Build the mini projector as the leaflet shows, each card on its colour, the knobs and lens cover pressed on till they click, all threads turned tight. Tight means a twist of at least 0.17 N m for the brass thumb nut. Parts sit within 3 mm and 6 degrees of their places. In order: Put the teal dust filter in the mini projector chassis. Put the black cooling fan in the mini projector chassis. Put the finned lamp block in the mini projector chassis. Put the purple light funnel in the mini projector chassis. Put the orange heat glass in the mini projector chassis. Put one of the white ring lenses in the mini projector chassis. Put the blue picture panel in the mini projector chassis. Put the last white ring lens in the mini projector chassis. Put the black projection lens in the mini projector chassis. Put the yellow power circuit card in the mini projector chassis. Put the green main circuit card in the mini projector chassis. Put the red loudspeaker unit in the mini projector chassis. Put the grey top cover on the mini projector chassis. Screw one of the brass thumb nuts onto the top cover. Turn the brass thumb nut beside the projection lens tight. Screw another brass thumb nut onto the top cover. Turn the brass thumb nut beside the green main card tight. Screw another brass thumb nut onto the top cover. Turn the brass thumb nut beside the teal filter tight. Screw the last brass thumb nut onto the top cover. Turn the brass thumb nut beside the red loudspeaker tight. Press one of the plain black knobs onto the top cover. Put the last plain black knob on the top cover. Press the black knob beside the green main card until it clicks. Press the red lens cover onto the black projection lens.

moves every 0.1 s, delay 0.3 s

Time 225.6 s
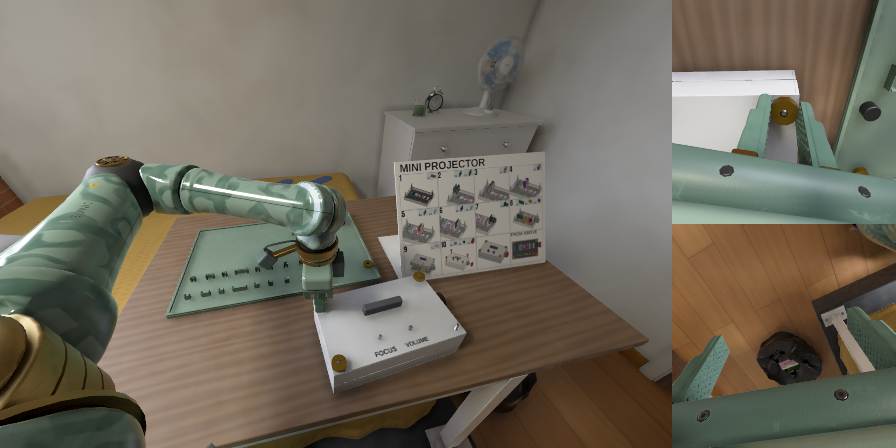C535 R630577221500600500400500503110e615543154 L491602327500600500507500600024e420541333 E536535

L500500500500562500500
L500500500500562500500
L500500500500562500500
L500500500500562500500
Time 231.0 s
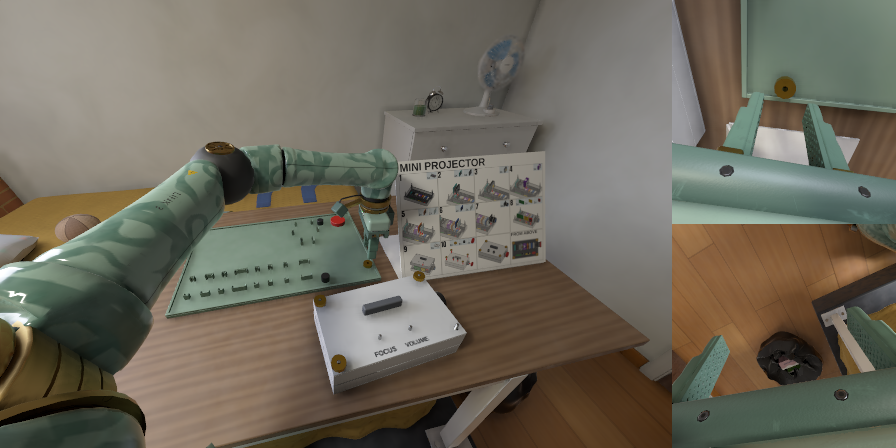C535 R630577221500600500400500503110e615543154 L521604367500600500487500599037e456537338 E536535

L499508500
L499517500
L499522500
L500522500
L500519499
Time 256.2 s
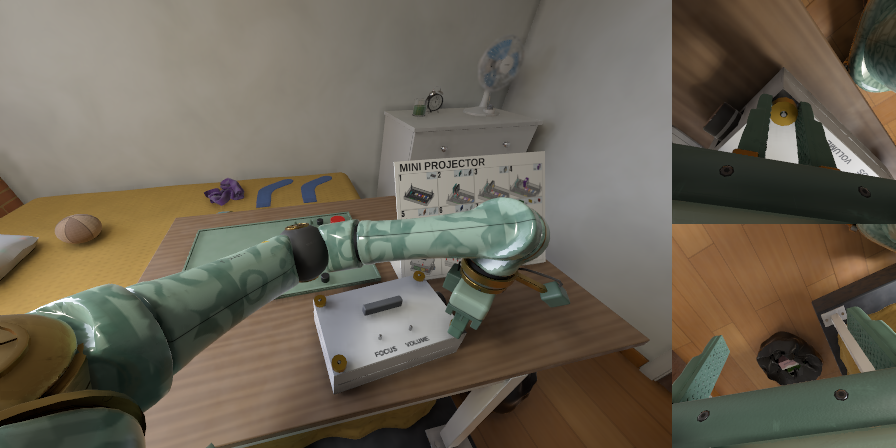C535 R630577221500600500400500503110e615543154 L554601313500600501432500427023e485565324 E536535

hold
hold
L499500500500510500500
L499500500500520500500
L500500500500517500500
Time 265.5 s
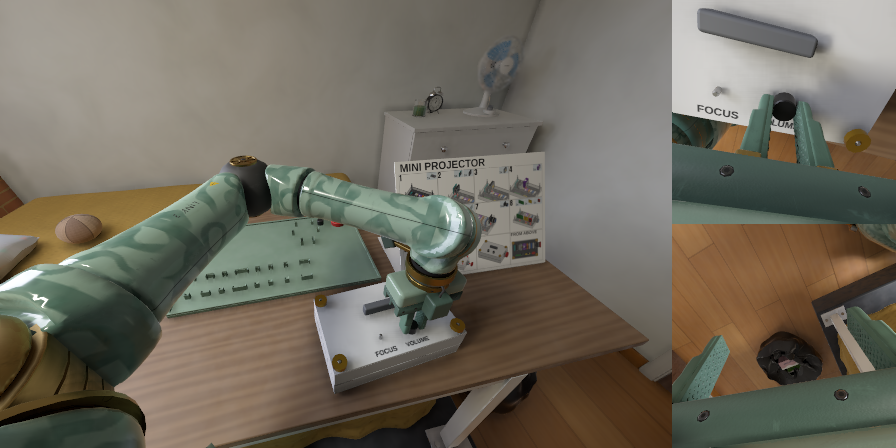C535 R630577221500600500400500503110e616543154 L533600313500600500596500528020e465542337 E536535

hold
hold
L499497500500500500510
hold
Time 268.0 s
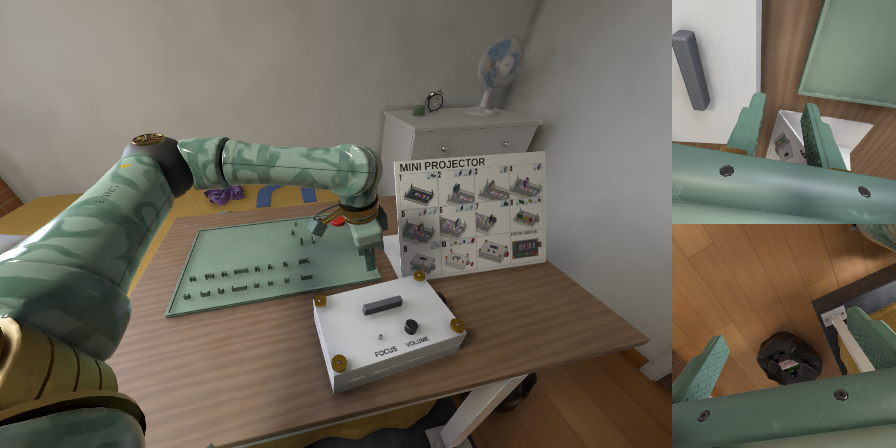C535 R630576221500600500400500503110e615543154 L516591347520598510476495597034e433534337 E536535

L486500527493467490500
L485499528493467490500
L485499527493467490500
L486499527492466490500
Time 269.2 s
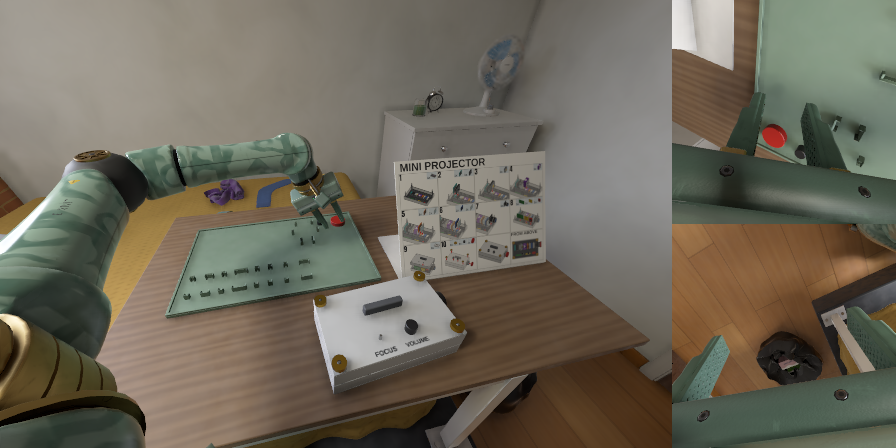C535 R630576221500600500400500503110e615543154 L498590382539590520411542482034e416538332 E536535

L485499527487469487500e500499500
L485499527487470487500
L486498527486470486500
L486501527485470486500
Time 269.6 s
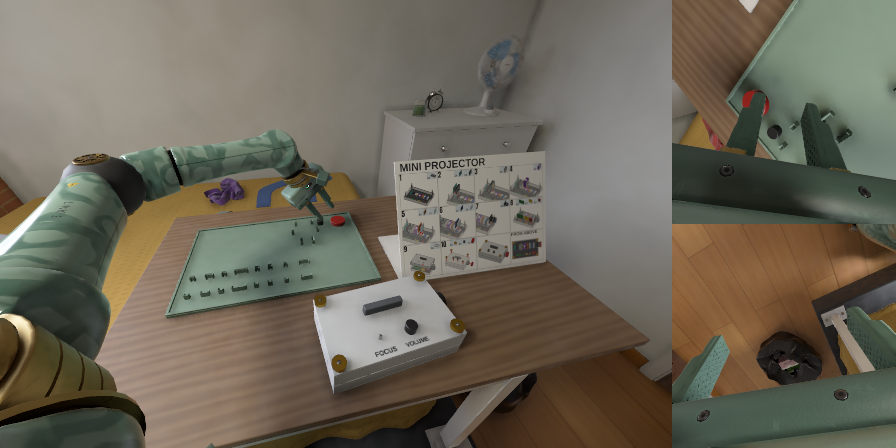C535 R630576221500600500400500503110e615543154 L492590394545586523438548438034e415540331 E536535

L487506526485471486500
L488511524485472486500
L490518519485472486500
L493522514484473486500
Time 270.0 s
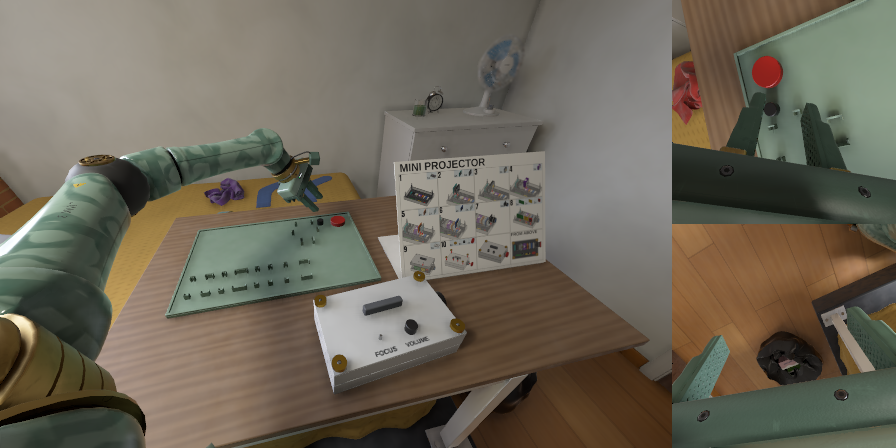C535 R630577221500600500400500503110e615543154 L486590405550582526482540410034e416540332 E536535

L496525508485475486500
L498522504487478488500
L499513501492486493500
L499504500497495497500
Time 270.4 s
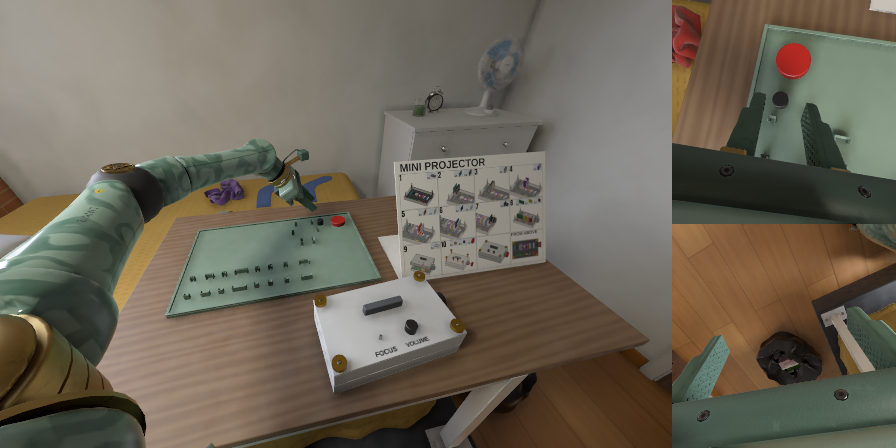C535 R630577221500600500400500503110e615543154 L482597414555578529527516405034e420544333 E536535

hold
hold
L504507502
L509515504
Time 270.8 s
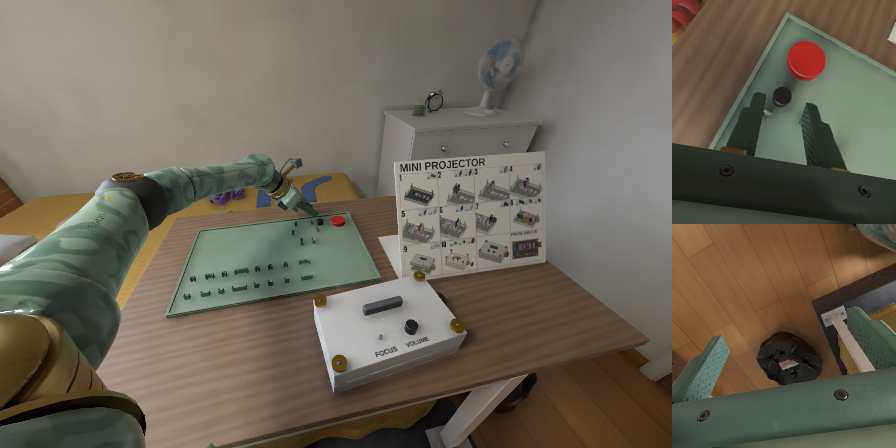C535 R630577221500600500400500503110e615543154 L481604415558575531547500412034e420547333 E536535

L512520505
L511520506
L509516505
L507512504
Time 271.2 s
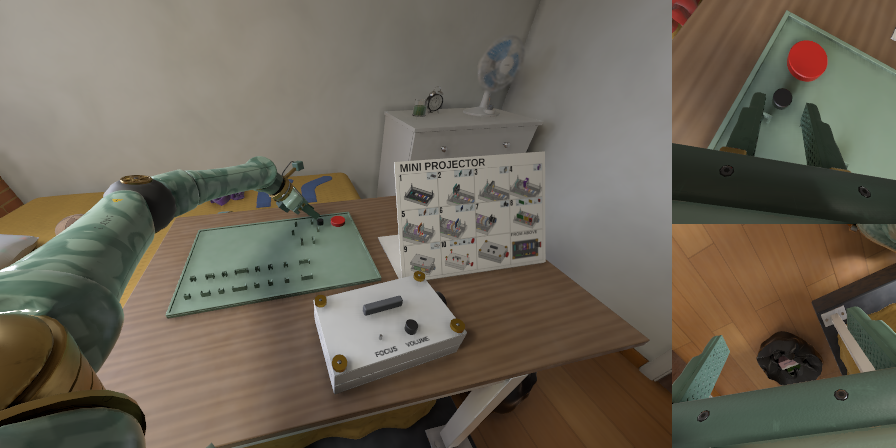C535 R630577221500600500400500503110e615543154 L483607416558575531547500412034e423549334 E536535

L504506502
hold
hold
L499500500500500500465
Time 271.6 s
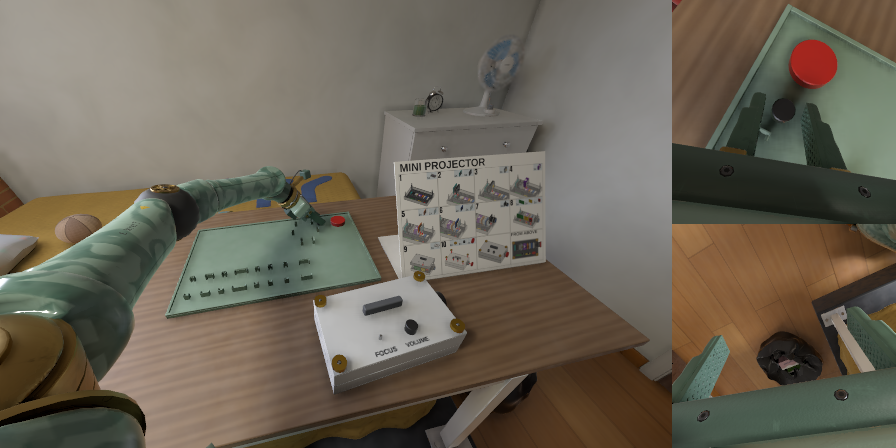C535 R630577221500600500400500503110e615543154 L487614418558575531547500412034e430554335 E536535

L500500500
hold
hold
hold
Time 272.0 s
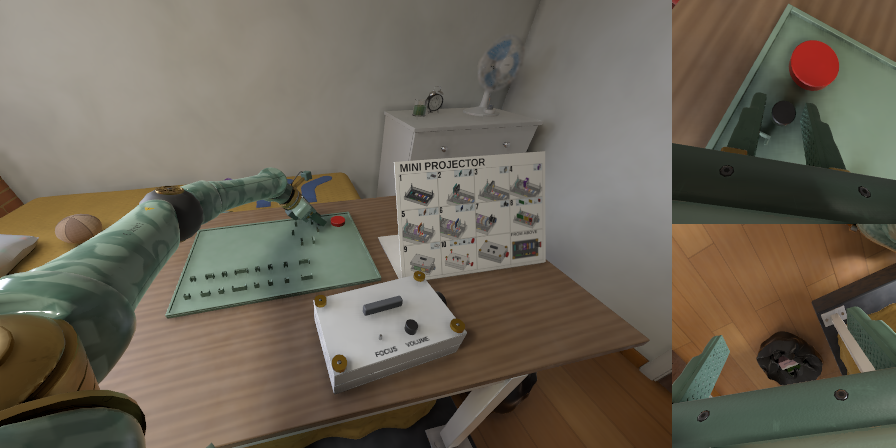C535 R630577221500600500400500503110e615543154 L488614418558575531547500412021e431554336 E536535

hold
L500487499e496489501
L500474497500502501500
L502460487500511505500
L507456474500520509500
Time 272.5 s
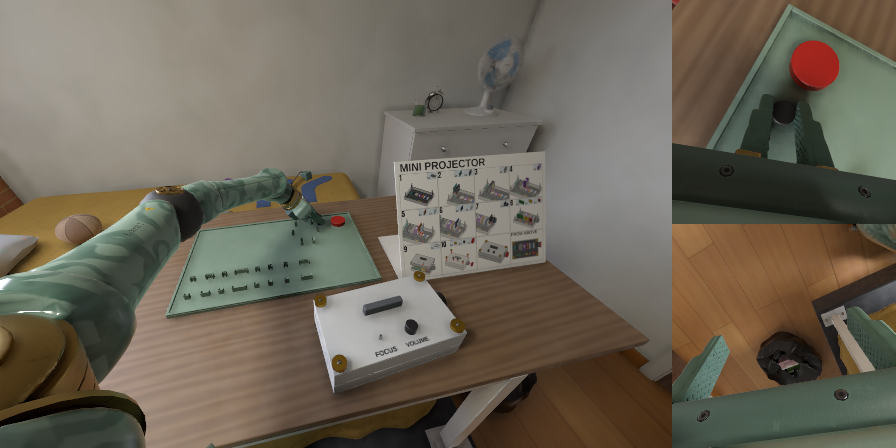C535 R630577221500600500400500503110e615543154 L488614418558575531547500412020e431554336 E536535

L512459459500526510500
L516468446499530510500
L518478437498531509500
L519486433498532507500
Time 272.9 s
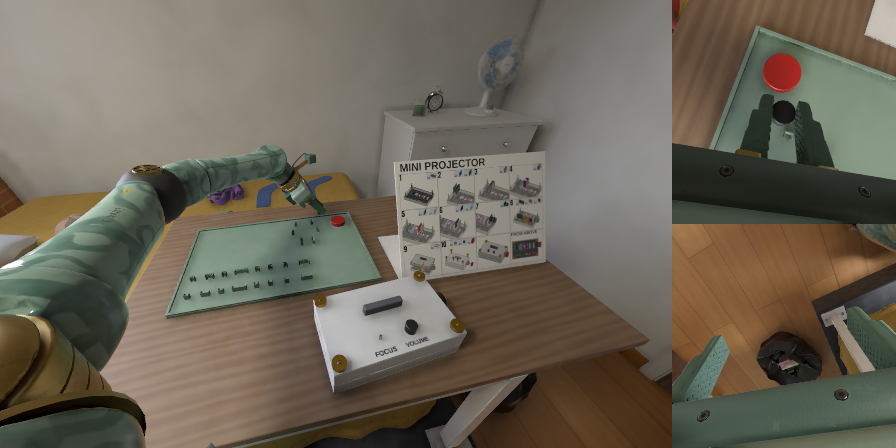C535 R630577221500600500400500503110e615543154 L490598411556580521530504405020e427545336 E536535

L520492431497533505500e495491498
L519496432497533504500
L520498431496532503500
L520499431495532501500
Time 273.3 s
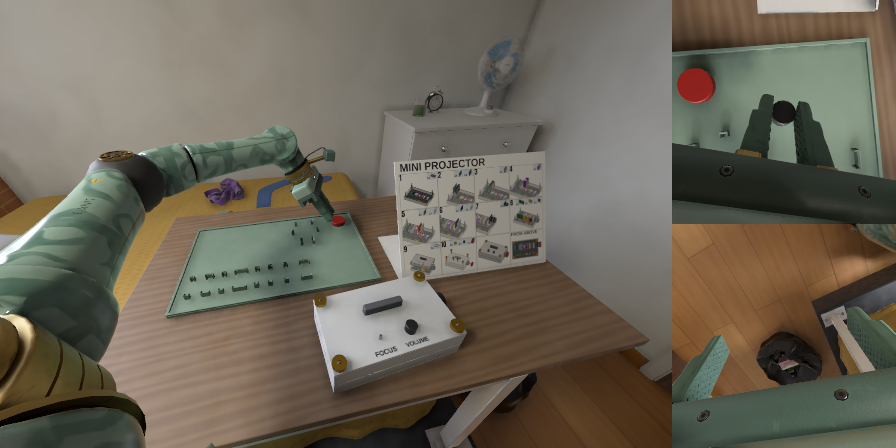C535 R630577221500600500400500503110e615543154 L497590385550586496486504401020e421539334 E536535

L519500431495533499500
L519500432494532497500
L519499433493531496500
L519498434492531494500
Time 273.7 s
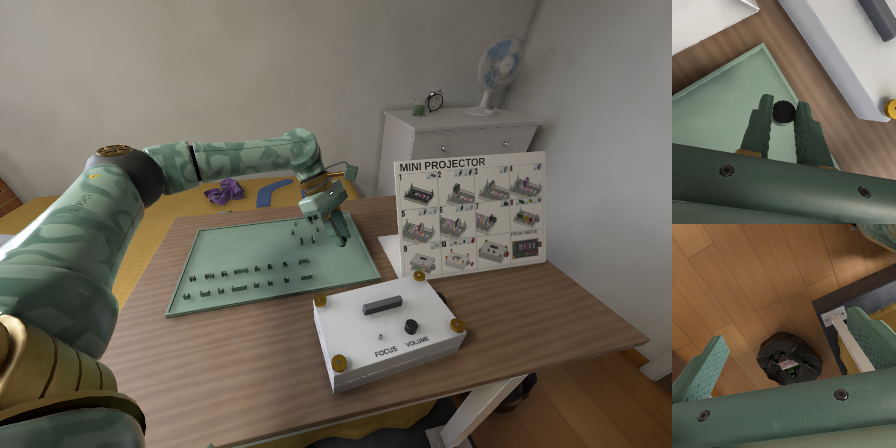C535 R630576221500600500400500503110e615543154 L505590357540587471443498418020e422537334 E536535

L517498440492527494500
L514499448493523494500
L511499459494518494500
L507499470495513496500
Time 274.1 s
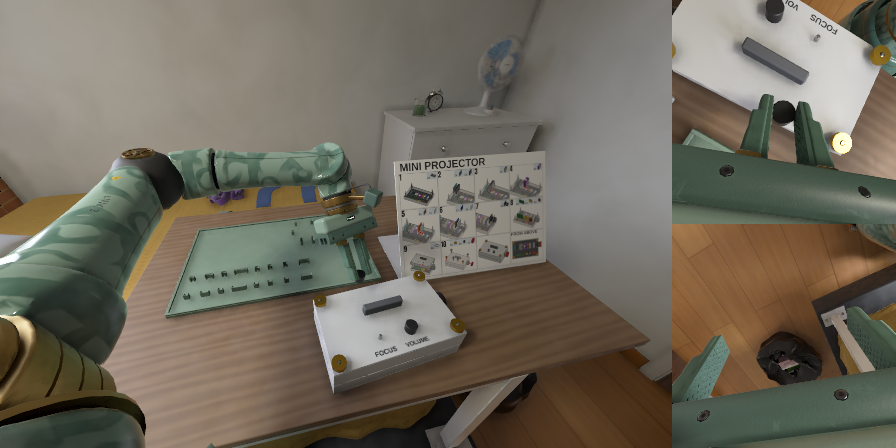C535 R630576221500600500400500503110e615543154 L512589330527581448413497450020e428539336 E536535

L504499484497507498500
L501499495499502499500
L500499499
hold
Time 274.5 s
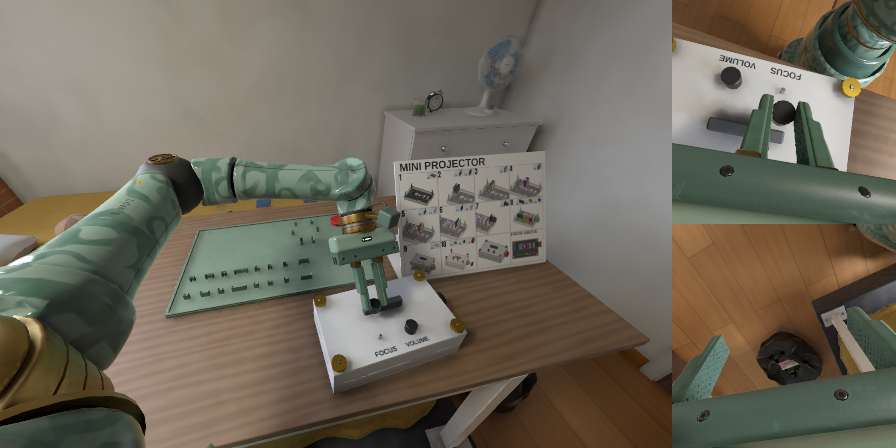C535 R630576221500600500400500503110e615543154 L516589314518576437404499472020e435542337 E536535

L501501498
L503505490
L505510481
L505514482
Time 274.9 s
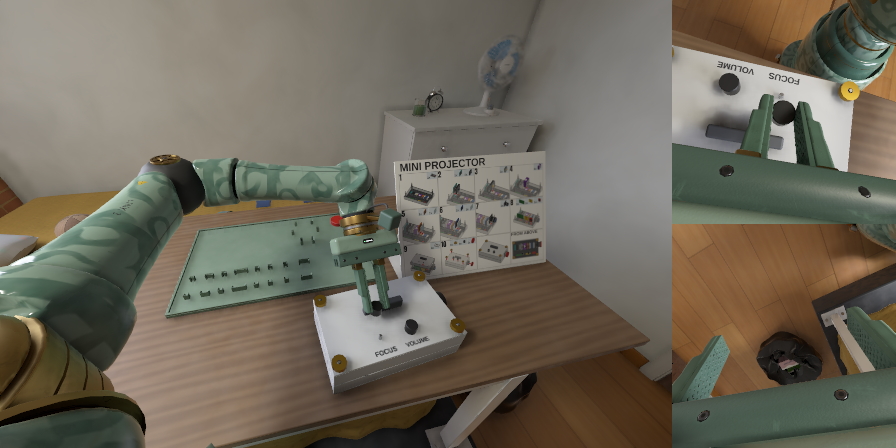C535 R630576221500600500400500503110e615543154 L517589314518575437404500472020e435542338 E536535

L503516489
L501512495500498499500e498502499
L500506498501495500500e495499499
L500503499501494500500
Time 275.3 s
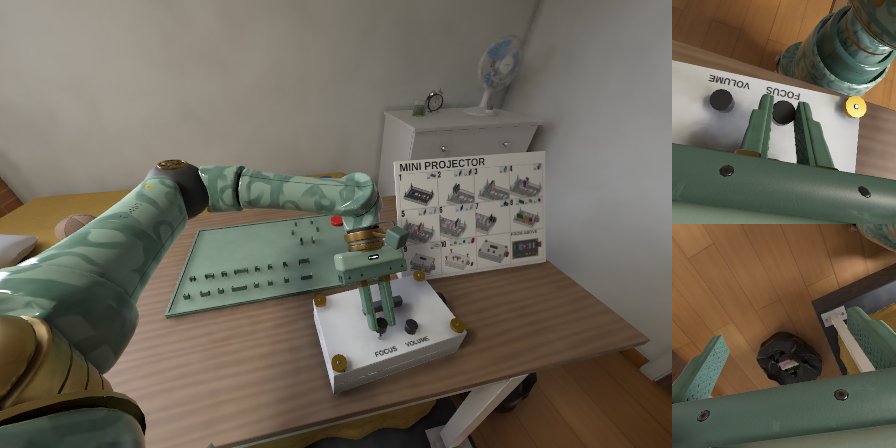C535 R630576221500600500400500503110e615543154 L519594308518575437404500472020e437544338 E536535

L500504499500494500500
L500503500500494500500
L500503500500495500500
L500502500500497500500
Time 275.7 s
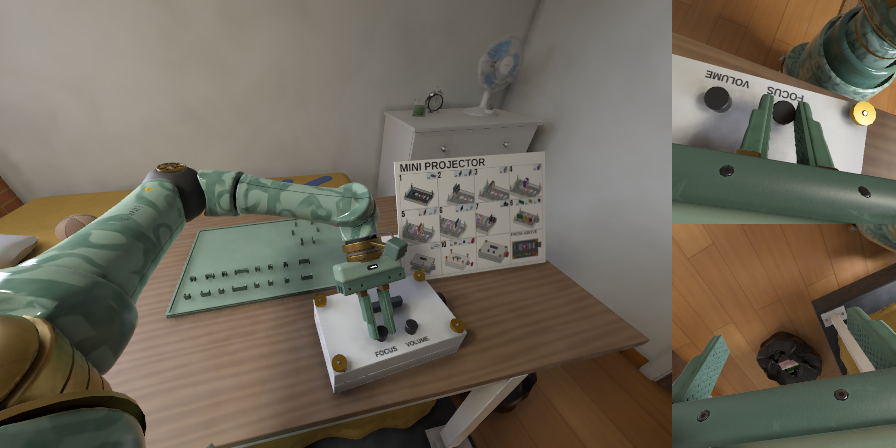C535 R630577221500600500400500503110e615543154 L519597307523576439406500466020e436545338 E536535

hold
hold
hold
L500501500
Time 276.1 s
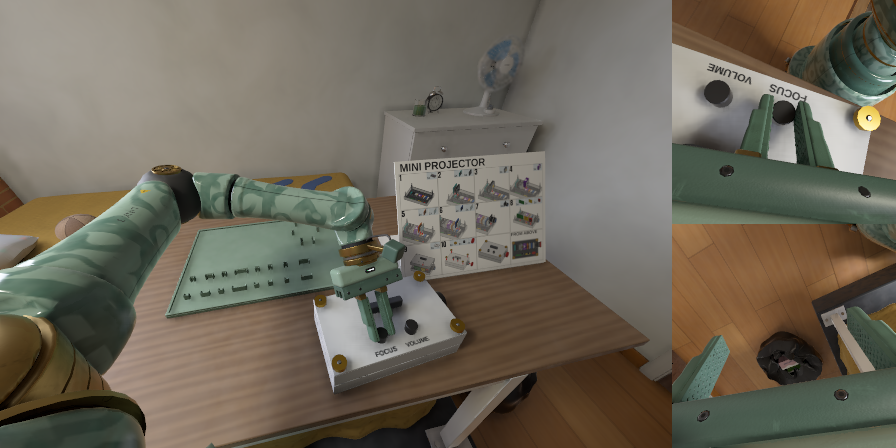C535 R630577221500600500400500503110e615543154 L519598307526575440408500460020e433546337 E536535

L500503500
hold
hold
L500502500500500500511
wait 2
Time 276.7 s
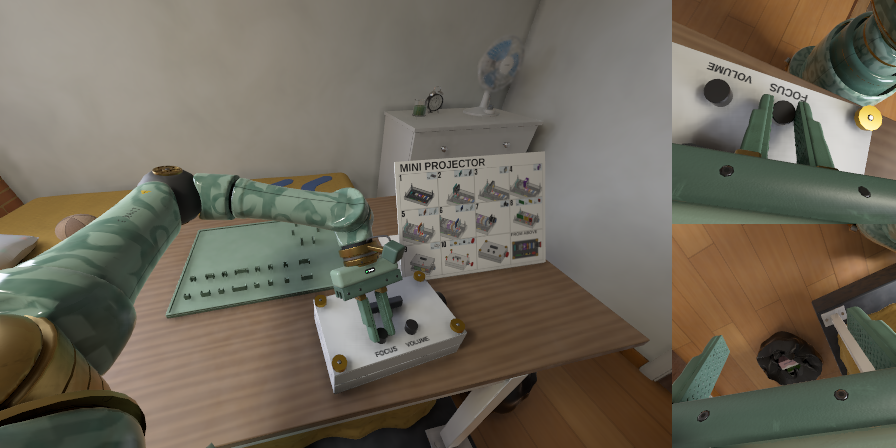C535 R630577221500600500400500503110e616543154 L519599307526575440408500460020e434546337 E536535

hold
L499498499505500502500
L499495500514500506500
L500494500520500509500
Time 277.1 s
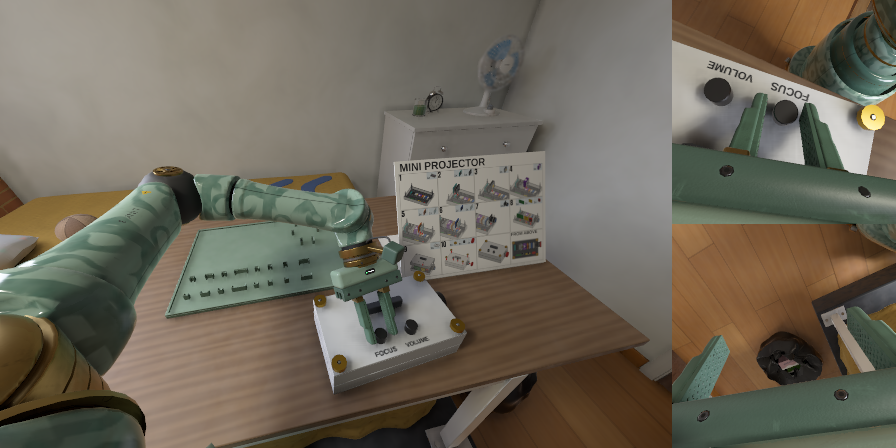C535 R630577221500600500400500503110e615543154 L519599307526575440408500460031e433547337 E536535

L500496500522500510500
L499499501523500510500
L499500502523500510500
L499500502523500510500
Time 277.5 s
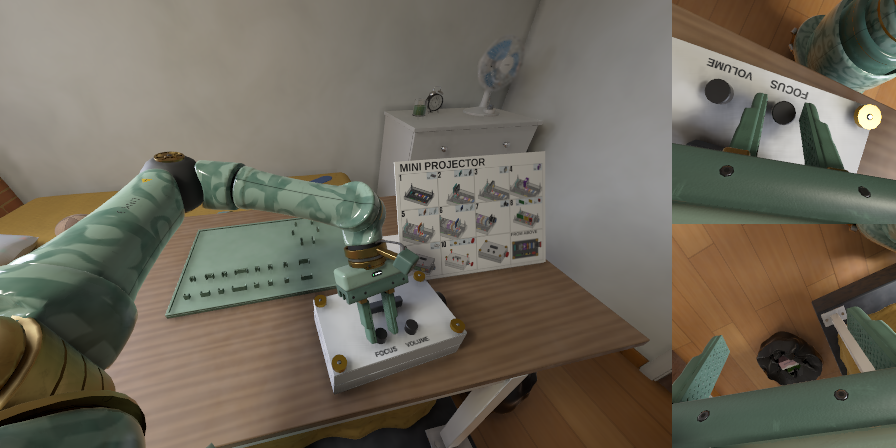C535 R630577221500600500400500503110e615543154 L519598307519588456408500460031e436541338 E536535

L499500502523500510500
L499499501518500508500
L499499500509500504500
hold
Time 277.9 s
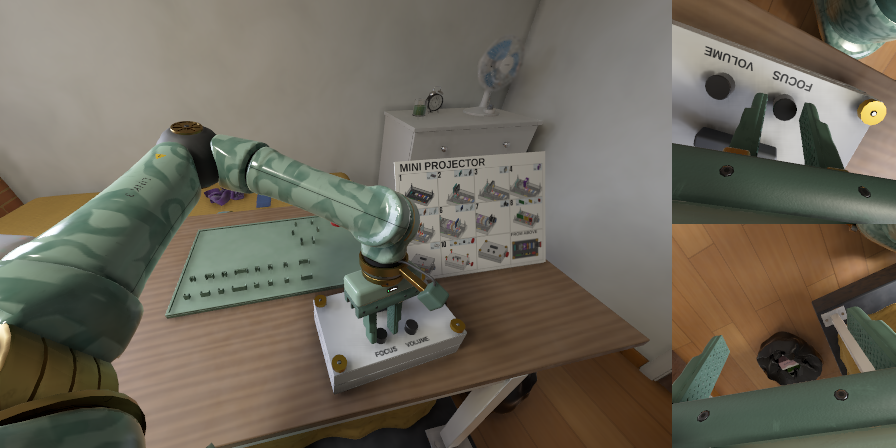C535 R630577221500600500400500503110e615543154 L519598308505599488408500460031e447530338 E536535

L499500500
hold
L500501499
L500503499
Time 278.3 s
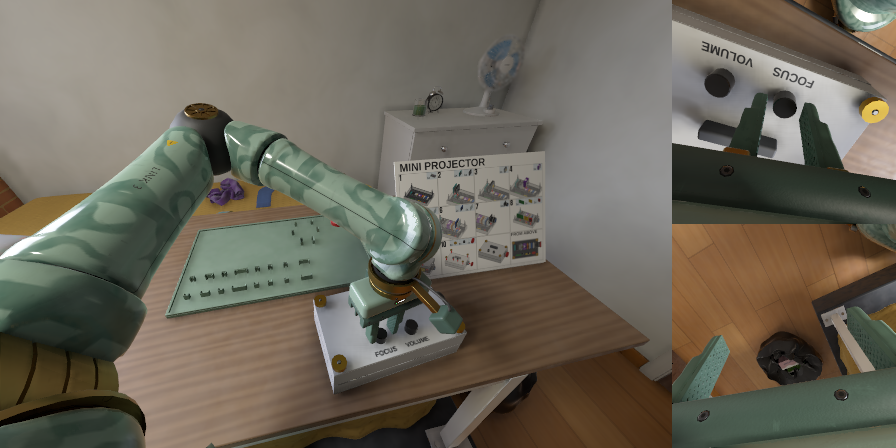C535 R630577221500600500400500503110e615543154 L519598308500600500408500460031e455524336 E536535

L499503500500500500468
hold
hold
L500500499
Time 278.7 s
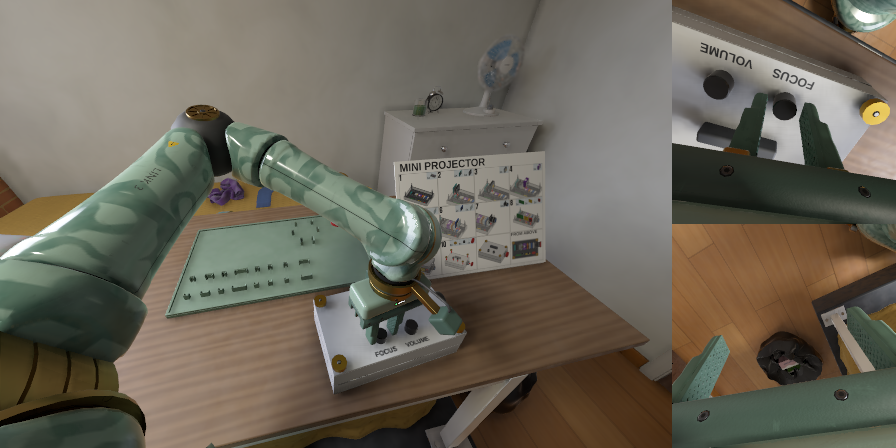C535 R630577221500600500400500503110e615543154 L519599308500600500408500460031e455525336 E536535

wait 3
L500504500
L500507500
L500511500
L499514500
hold
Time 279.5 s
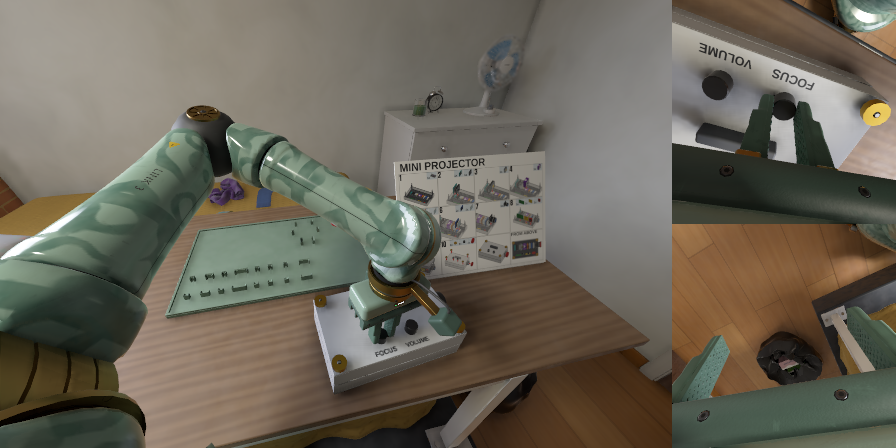C535 R630577221500600500400500503110e615543154 L519599308500600500408500460020e455525337 E536535

hold
hold
L500511500
L500510500
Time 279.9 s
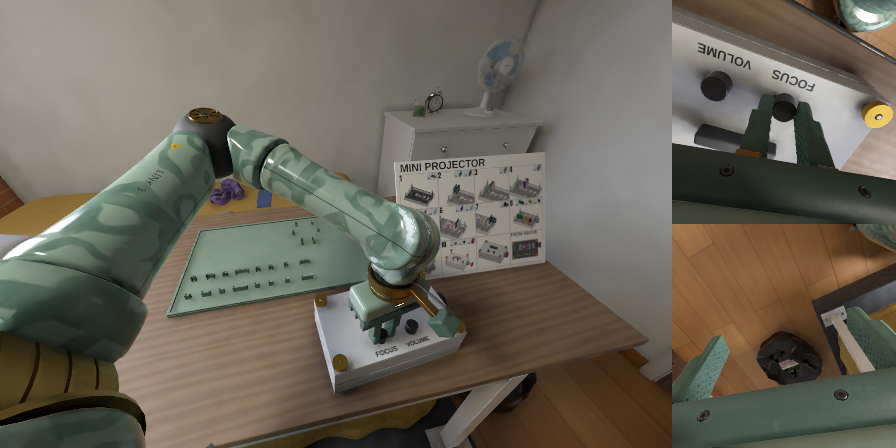C535 R630577221500600500400500503110e616543154 L519600309500600501408501460021e455526337 E536535

L500504500
L500499500
L500497500
hold
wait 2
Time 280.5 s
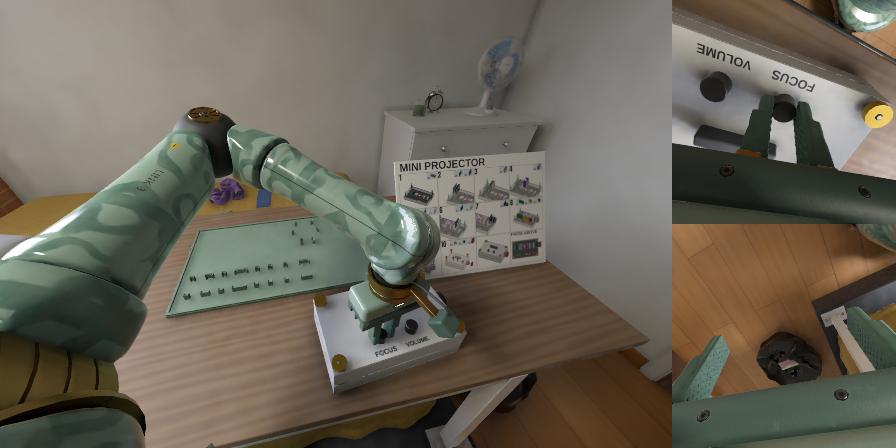C535 R630577221500600500400500503110e615543154 L519600308500600500408500460020e455525337 E536535

L500497500500500500510
hold
hold
L499500499
